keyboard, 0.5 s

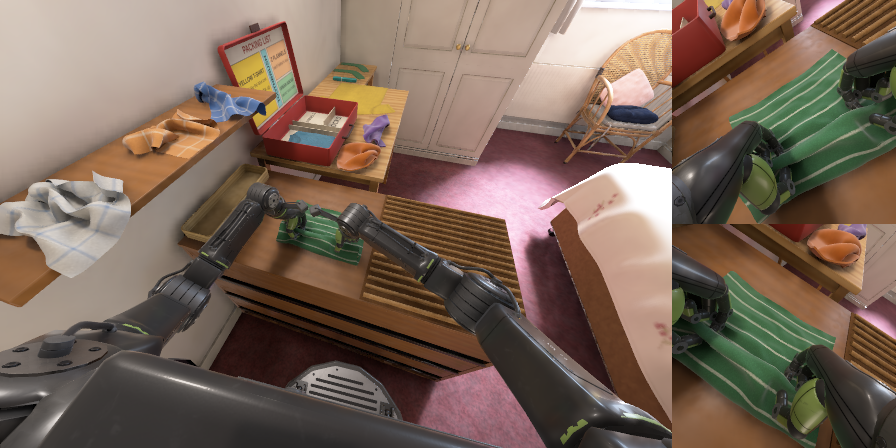R 10 613 416, -23 95 -19, 25 25 94, 2, tips 19 34 107, 19 57 108, 6 45 63, -10 43 56, -22 42 51. L -124 613 462, 7 95 -29, -35 -25 -90, 1, tips 17 -34 107, 19 -56 108, 7 -45 63, -10 -43 56, -22 -42 51. Base. Head 12 50. Camera 1314, 0 77 64, 100 0 0

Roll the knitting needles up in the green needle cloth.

R> r1 i1 l1 z7 thumb -1 -9 2 index -2 13 3 middle 0 -2 11 ring 0 -1 6 little 0 -2 7 L> a1 i1 z9 thumb -1 12 3 index -2 -13 2 middle -1 1 13 ring 1 2 9 little 0 2 8
